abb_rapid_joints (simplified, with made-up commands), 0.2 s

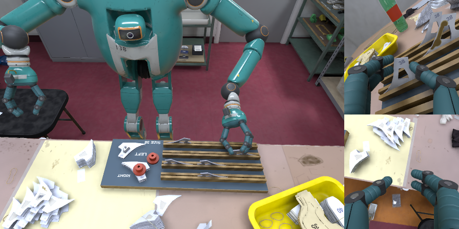R joints 23 66 -10 133 51 -88 123, 434 -321 187, 54 0 -84, 22 -96 14, 33, tips 0 -26 145, 12 25 146, -12 25 147. L joints 2 61 -26 110 -37 -32 149, 492 394 77, 96 3 -28, -14 -81 -57, 27, tips 0 22 146, 12 -21 147, -12 -22 147. Torso joints 481. Base. Camera 913 195 716, -67 -4 -74, -4 100 -1
T_ROB_R: MoveAbsJ [23.4,66.2,-9.7,132.5,50.9,-87.8,122.9], v10, fine, tool0;
T_ROB_R: g_MoveTo 33.3;
T_ROB_R: Set_thumb [0.0,-25.6,145.1];
T_ROB_R: Set_index [11.5,24.8,146.5];
T_ROB_R: Set_middle [-11.5,24.8,146.6];
T_ROB_L: MoveAbsJ [2.0,60.6,-25.9,109.9,-36.7,-32.1,149.3], v10, fine, tool0;
T_ROB_L: g_MoveTo 26.9;
T_ROB_L: Set_thumb [0.0,22.4,145.5];
T_ROB_L: Set_index [11.5,-21.4,146.7];
T_ROB_L: Set_middle [-11.5,-21.8,146.9];
Set_torso [481.3];
Set_base [0.0,0.0,0.0];

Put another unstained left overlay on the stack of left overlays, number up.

T_ROB_R: g_MoveTo 33.6;
T_ROB_R: Set_thumb [0.0,-25.7,145.0];
T_ROB_R: Set_index [11.5,24.9,146.4];
T_ROB_R: Set_middle [-11.5,24.9,146.5];
T_ROB_L: MoveAbsJ [2.1,60.7,-26.0,110.0,-36.6,-32.2,149.2], v10, fine, tool0;
T_ROB_L: g_MoveTo 24.5;
T_ROB_L: Set_thumb [0.0,21.6,145.4];
T_ROB_L: Set_index [11.5,-21.1,146.7];
T_ROB_L: Set_middle [-11.5,-19.8,146.9];
Set_base [0.1,0.0,0.0];
